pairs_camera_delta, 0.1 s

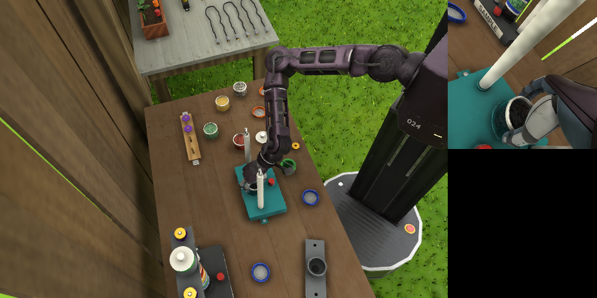R 108 124 1137, 10 49 87, -88 44 -15, 56, tips 13 3 105, 20 71 105, 5 73 105, -9 36 47, -18 35 43. Base. Camera 1099, -10 -54 -83

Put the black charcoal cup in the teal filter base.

position x=+0 y=-9 z=-14 rotation rx=-0.1 ry=-0.2 rz=-0.4 grip=+18 thumb thumb_x=+0 thumb_y=-8 thumb_z=+0 index index_x=+0 index_y=+11 index_z=+0 middle middle_x=+0 middle_y=+10 middle_z=+0 ring ring_x=+0 ring_y=+0 ring_z=+3 little little_x=+0 little_y=-1 little_z=+3
